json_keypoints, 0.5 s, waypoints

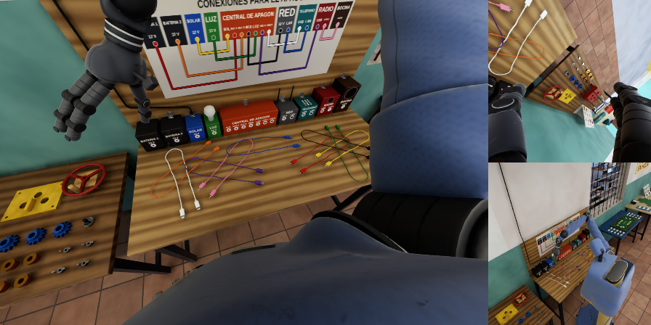R 534 165 386, -11 57 -81, -65 58 50, 152, tips 0 -92 177, 15 90 178, -15 90 178. Base. Head -20 54. Camera 125 -29 654, 55 -20 -81, -34 -94 0
{"arm": {"points": [548.1, 96.9, 484.0, 589.9, 115.3, 343.5, 478.7, 215.2, 429.1], "thumb": [0.0, -91.9, 176.7], "index": [15.2, 90.2, 178.2], "middle": [-15.2, 90.3, 178.2]}, "base": [0.0, 0.0, 0.000], "head": [-0.349, 0.944]}

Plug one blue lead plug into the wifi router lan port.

{"arm": {"points": [544.6, 14.0, 402.9, 556.0, -10.8, 257.7, 533.3, 143.1, 331.9], "thumb": [0.0, -91.7, 176.7], "index": [15.2, 90.1, 178.2], "middle": [-15.2, 90.1, 178.2]}, "base": [0.0, 0.1, 0.000]}
